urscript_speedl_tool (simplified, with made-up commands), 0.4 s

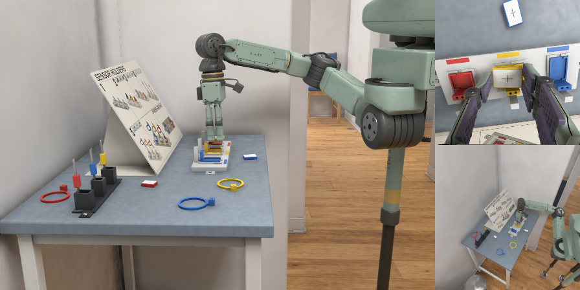R -7 299 1239, 6 100 -6, -19 -5 -98, 43. Base. Camera 369, -1 26 97, 100 2 0

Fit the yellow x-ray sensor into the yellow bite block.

speedl(in_tool([-0.020, 0.017, -0.006, 0.00, 0.02, -0.24]), a=5)
rq_move(176)
set_base([0.000, 0.000, 0.000])
